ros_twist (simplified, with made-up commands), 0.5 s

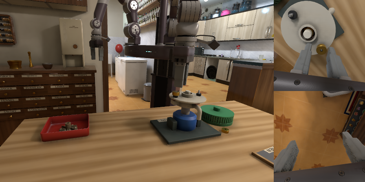R 321 -261 226, 0 0 -100, 0 100 0, 94. L 395 447 192, 0 0 -100, 97 25 0, 34. Base. Camera 870 716 305, -67 -69 -27, -72 69 3

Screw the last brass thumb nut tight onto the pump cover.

right_twist: {linear: {x: 0.000, y: 0.001, z: 0.000}, angular: {x: 0.00, y: 0.00, z: 0.00}}
right_gripper: {position: 0.094}
left_twist: {linear: {x: -0.136, y: 0.126, z: 0.003}, angular: {x: 0.01, y: 0.00, z: 1.28}}
left_gripper: {position: 0.034}
cmd_vel: {linear: {x: 0.000, y: 0.000}, angular: {z: 0.000}}
